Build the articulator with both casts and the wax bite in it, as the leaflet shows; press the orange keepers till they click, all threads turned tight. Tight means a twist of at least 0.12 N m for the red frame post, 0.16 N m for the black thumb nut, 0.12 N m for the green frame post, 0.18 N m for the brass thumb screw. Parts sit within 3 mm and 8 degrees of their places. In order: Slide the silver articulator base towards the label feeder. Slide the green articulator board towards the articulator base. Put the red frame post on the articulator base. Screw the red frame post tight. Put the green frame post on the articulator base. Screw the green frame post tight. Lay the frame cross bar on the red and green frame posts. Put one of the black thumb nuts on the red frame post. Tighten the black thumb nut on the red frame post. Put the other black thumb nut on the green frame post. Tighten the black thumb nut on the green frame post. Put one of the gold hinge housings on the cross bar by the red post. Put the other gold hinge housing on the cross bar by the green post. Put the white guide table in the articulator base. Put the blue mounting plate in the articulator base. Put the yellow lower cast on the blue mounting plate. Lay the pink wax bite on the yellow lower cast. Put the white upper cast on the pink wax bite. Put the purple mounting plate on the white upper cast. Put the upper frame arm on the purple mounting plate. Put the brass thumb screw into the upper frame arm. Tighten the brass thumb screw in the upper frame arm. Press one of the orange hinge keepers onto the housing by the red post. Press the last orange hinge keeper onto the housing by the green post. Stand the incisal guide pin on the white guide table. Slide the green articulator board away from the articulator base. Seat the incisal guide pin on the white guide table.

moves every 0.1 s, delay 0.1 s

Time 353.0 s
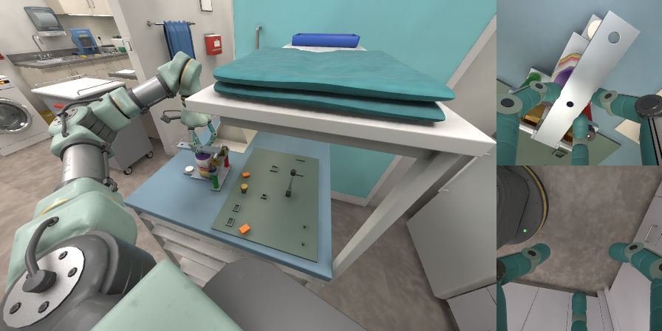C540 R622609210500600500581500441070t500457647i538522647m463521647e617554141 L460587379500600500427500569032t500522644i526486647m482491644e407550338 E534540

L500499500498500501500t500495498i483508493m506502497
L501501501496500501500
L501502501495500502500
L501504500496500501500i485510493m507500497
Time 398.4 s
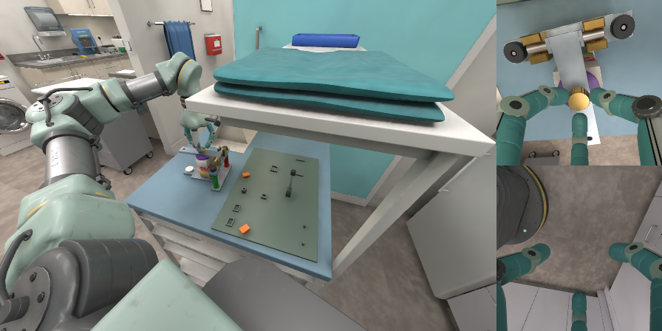C540 R622609211500600500581500441070t500457647i538522647m463521647e617554141 L460586377500600500512500401025t500521646i518490646m482490645e405542335 E534540

L500498499500434500500m498499501
L499499499500430500500t500502501i502499501m498498501
L499499499500429500500
L499499499500429500500
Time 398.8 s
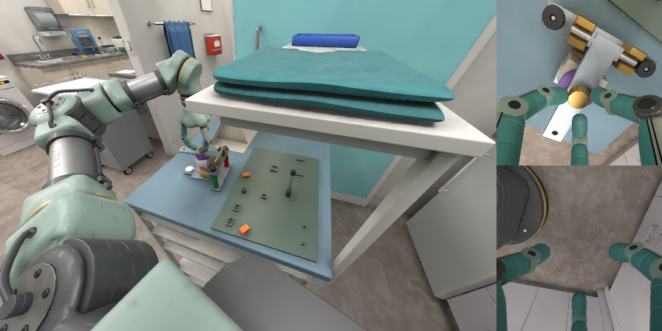C540 R622609210500600500581500441070t500457647i538522647m463521647e617554141 L460586377500600500576500435029t500523646i519489646m481489646e405543336 E534540

L499499499500430500500
L499498499500430500500
L499498499500429500500
L500499499500429500500
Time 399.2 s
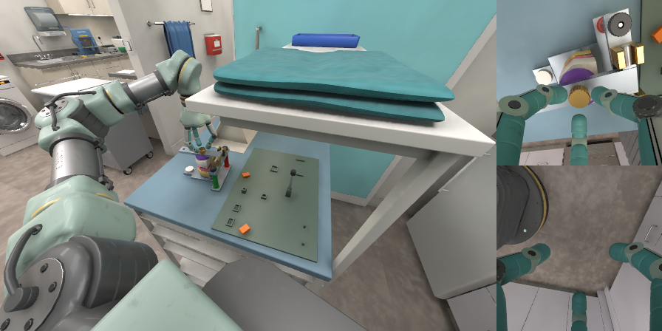C540 R622609211500600500581500441070t500457647i538522647m463521647e617554141 L460586377500600500599500511030t500523647i520489647m480489646e406545336 E534540

L500499499501429500500
L500499499500429500500
L499499499500429500500
L499499499500430500500
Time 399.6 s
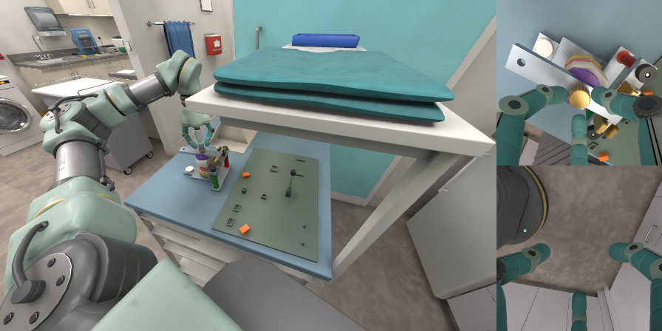C540 R622609211500600500581500441070t500457647i538522647m463521647e617554141 L460586377500600500559500581030t500523647i520489647m480489646e406547337 E534540

L499499500500430500500
L500499499500430500500
L500499499500429500500
L500499499500429500500
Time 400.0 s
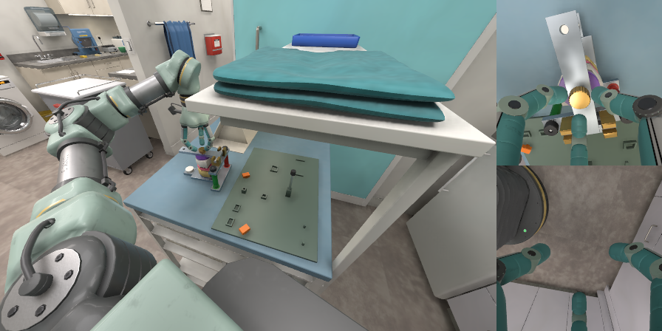C540 R622609211500600500581500441070t500457647i538522647m463521647e617554141 L460586377500600500482500598030t500523647i520489647m480489646e406549337 E534540

L499498499500429500500
L499498499500429500500e501503501
L499499499500429500500
L500499499500430500500e502498501
